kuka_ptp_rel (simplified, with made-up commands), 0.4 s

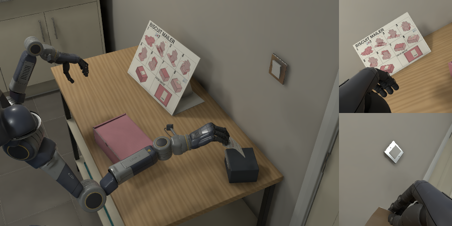R joints 44 39 -39 66 -67 -20 87, 706 -481 1015, 76 -42 -50, 43 -24 87, 0, tips 15 41 124, 22 51 126, 4 53 124, -12 46 121, -28 49 110. L joints 28 33 -18 115 31 -99 3, 500 198 1022, 14 -20 -97, -97 16 -18, 50, tips 15 -14 124, 21 -80 125, 4 -79 126, -13 -80 121, -28 -82 109. Torso joints 585. Base. Camera -180 -1190 2092, 50 57 -65, 75 -66 0

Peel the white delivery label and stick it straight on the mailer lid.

R: PTP_REL {A1 0.75, A2 -0.67, A3 -0.26, A4 1.63, A5 1.25, A6 -0.07, A7 -1.53}
L: PTP_REL {A1 0.37, A2 -0.33, A3 0.23, A4 1.20, A5 0.33, A6 -0.64, A7 -0.01}
L: GRIP(50.4)
SET_base({forward -35.1, left 11.3, turn_left -0.04})
